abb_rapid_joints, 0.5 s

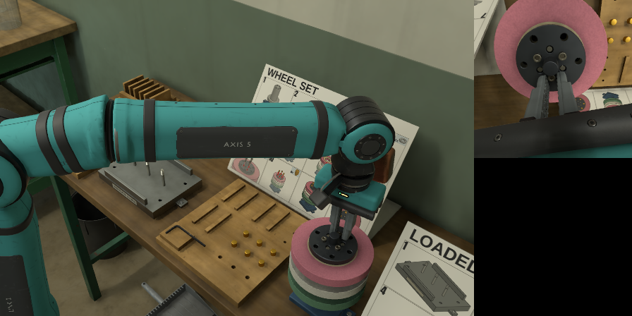R joints 57 2 92 0 85 -49, 399 -523 1008, 0 0 -100, 13 99 0, 13. Base. Camera -211 -608 1644, 70 34 -62, 44 -90 0
MoveAbsJ [57.1,2.3,92.3,0.1,85.1,-49.4], vmax, fine, tool0;
g_MoveTo 13.1;
Set_base [0.0,0.0,0.0];

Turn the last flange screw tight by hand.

MoveAbsJ [57.1,2.2,92.4,0.0,85.1,-59.7], vmax, fine, tool0;
g_MoveTo 10.0;
Set_base [0.1,0.1,0.0];
